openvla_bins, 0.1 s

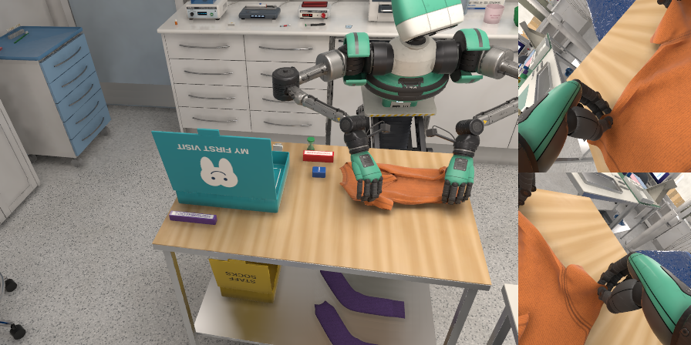R 336 68 1307, 6 82 57, 30 53 -79, 0, tips 17 46 120, 21 59 125, 4 57 123, -12 55 122, -28 57 109. L 578 79 1319, 5 82 56, 43 -53 73, 0, tips 16 -43 123, 21 -57 125, 4 -55 125, -13 -51 122, -27 -53 109. Base. Camera 1739, -6 -79 -62

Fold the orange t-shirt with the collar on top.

129 122 130 126 130 130 0 128 128 128 128 128 128 128 128 128 128 128 128 128 128 128 128 127 128 124 130 130 0 128 128 128 128 128 128 128 128 128 128 128 128 128 128 128 128 128 128
